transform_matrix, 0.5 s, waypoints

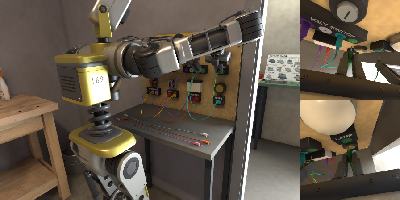R 571 -260 301, 58 8 -81, 1 -100 -9, 13. L 569 -143 302, 58 -28 -77, 1 -94 35, 13. Base. Camera -417 -600 461, 73 62 -29, 63 -77 -5
right matrix: 0.817 0.007 0.576 0.571 -0.047 -0.996 0.079 -0.260 0.574 -0.091 -0.814 0.301; gripper: 0.013
left matrix: 0.817 0.011 0.577 0.569 0.211 -0.936 -0.281 -0.143 0.537 0.351 -0.767 0.302; gripper: 0.013
base: 0.000 0.000 0.000

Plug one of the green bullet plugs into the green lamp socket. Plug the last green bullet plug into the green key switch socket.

right matrix: 0.816 0.007 0.578 0.572 -0.046 -0.996 0.078 -0.260 0.576 -0.090 -0.813 0.301; gripper: 0.000
left matrix: 0.815 0.013 0.579 0.570 0.212 -0.937 -0.277 -0.143 0.539 0.348 -0.767 0.302; gripper: 0.000
